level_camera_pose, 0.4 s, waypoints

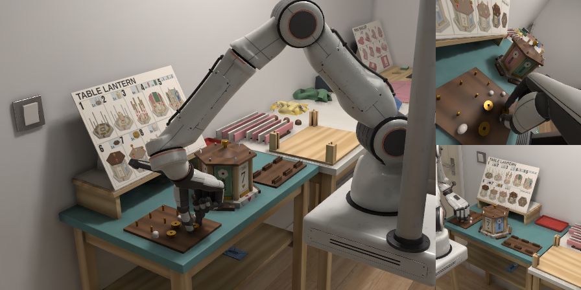R -85 689 1228, 0 100 0, 50 0 87, 7, tips 22 47 177, 22 88 178, 9 62 103, -14 57 92, -30 56 82. Base. Camera 720, -1 35 94, 100 3 0
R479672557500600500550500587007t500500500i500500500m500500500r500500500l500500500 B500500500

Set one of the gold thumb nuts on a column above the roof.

R479665557500600500549500587000t500511497i501491498m500500493r500500494l501502495
